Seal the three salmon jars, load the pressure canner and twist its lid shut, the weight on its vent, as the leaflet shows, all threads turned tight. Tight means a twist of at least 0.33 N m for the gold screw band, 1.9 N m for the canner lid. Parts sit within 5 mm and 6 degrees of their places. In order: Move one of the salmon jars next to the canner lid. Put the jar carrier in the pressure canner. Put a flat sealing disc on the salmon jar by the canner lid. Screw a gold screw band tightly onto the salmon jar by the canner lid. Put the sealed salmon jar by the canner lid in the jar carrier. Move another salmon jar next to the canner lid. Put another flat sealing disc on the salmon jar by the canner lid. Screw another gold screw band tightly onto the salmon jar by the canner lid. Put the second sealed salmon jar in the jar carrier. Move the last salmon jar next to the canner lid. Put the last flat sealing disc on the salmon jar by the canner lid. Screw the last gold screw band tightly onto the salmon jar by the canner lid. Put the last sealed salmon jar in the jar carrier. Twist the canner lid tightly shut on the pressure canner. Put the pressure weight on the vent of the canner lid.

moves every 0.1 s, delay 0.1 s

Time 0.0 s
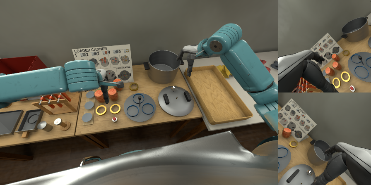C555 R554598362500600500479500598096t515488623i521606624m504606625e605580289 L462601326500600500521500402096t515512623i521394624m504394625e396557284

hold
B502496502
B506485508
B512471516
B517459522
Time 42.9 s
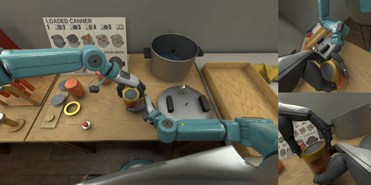C555 R489623324416544530534500594066t515506624i524586625m506588625e592596280 L489606323500600500400500497069t517494625i524411626m506411625e405541289

L501500500500526500500
L500500501500521500500
L500500501500517500500t499469496i498515499m500515498
L501500501500516500500
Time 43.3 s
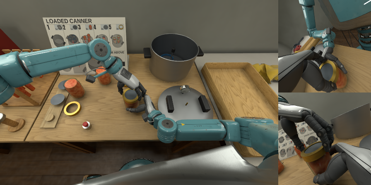C555 R489623323416544530534500594066t515506624i524586625m506588625e592596280 L489606323500600500405500532069t517494625i524411626m506410625e411548291

L501500500500517500500t498468496
L500500500500517500500
L501500501500517500500t498469496
L501500501500517500500
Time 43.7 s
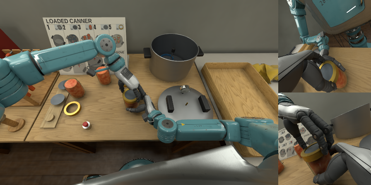C555 R489623323416544530534500594066t515506624i523586625m506588625e592596280 L489606323500600500416500554069t517494625i523411625m506411625e417549293

L500501500500517500500t497471496i499515500m501514498
L500501500499516500500e518497505
R500500500500500500500 L500500500500499500500t493471496i500514500m501513498
Lt490472497
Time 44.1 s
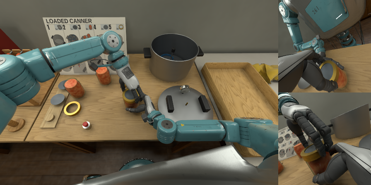C555 R489623323416544531535500594066t517505625i523586625m506587625e592596280 L489606324501600500428500569068t521494625i522411625m505411625e424549295

hold
hold
Rt498534495i500482499m500485498
Lt494470496i500515500m501515498
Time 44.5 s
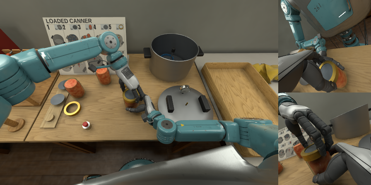C555 R489623323416544532535500594066t516505625i523586625m506587625e592596279 L489606324500600501423500564069t517494625i523411625m506411625e421549294

L500500501500504500500t494468495i500516500
L501500500500507500500m501516498
L501500500500506500500t493468495
Lt492468495
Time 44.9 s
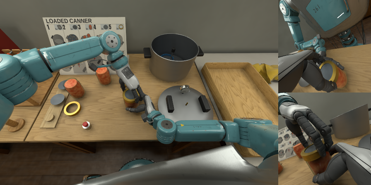C555 R489623323416545532536500593066t516505625i524586625m506587625e592596279 L489606324500600501426500567068t518494625i523411626m506411625e423549295

Rt497534495
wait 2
Rt497523498i500488500m500490499 L500500500t495480498i500510500m501510499
Rt499505500i500497500m500497500 Lt498495500i500502500m500502500
R500499500500497500500t500499500i500501500m500501500 Lt500501500i500499500m500499500
Rt500499500i500501500m500501500 Lt499501500i500499500m500498500
Rt500499500i500502500m500502500 Lt499502500i500498500m500498500
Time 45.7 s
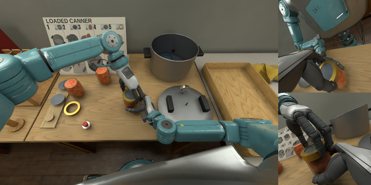C555 R489623323416545531535500594069t516504624i524587625m506588625e592596279 L489606324500600501427500568071t520495625i524409625m505410625e423549295

Rt500499500i500503500m500503500 Lt499502500i500498500m500498500
Rt500495500i500507500m500507500 L500499500500500500500t498508500i500494500m500494500
Rt500488499i500509500m500511500 L500499500500498500500t498508500i500492500m501493500
Rt500491499i500508500 L500499500500487500500t497506500i500495500m501496500
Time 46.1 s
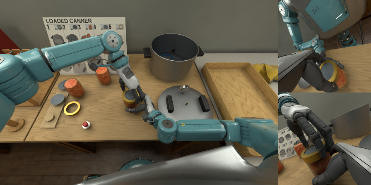C555 R489623323416544530534500594076t516501624i524591626m506592625e592596280 L489606324500600501427500569078t518499625i524406625m505407625e424549295

Rt500495500i500507500m501505500 L499498500500474500500i500499500
L499496500500461500500t498500500i500502500
L500494500500453500500
L500493500500454499500e467480488
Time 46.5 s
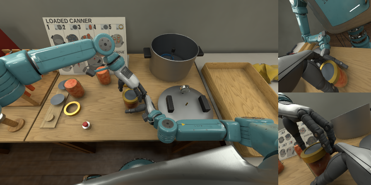C555 R489623323416544530534500594094t516492624i524601625m506600625e593596280 L489605324500600501408499539088t516505625i524401626m506402625e414548292

R500500500 L500494500500458499500e477470491
R500498500500499500500 L500495500500460499500
R502492500500498498500 L500495499499462499500e492476496
R503487500499497497500 L501495498499464499500e494497497
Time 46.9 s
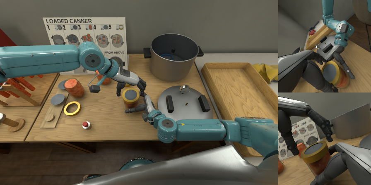C555 R489623323415544530533500594094t516492624i524601626m507600625e593595280 L489603324499600502403499477087t515505625i524402625m506402625e404538288

R504484500499495497500 L501495500499462500500e497522498
R504480500499493496500 L500494502500455500500e503535500
R505478500498492494500t499501500 L495493507501449500500e510526504
R504477501498492490500 L484492518501450499500e512511505
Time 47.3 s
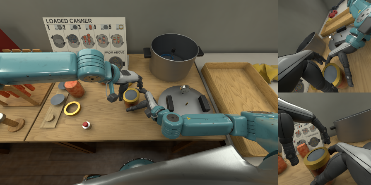C555 R491616323416549523527500596094t516492624i524601626m507600625e597590284 L489601323499600500431499428087t515505625i524402625m506402625e402543287

R502480501498492487500 L474492528501455500500e509502504
R499487501497492485500 L466494534500464500500e504498502
R497493501497493484500 L462495537500471500500e498497500
R496495501498493484500 L460495539500474500500e497497499
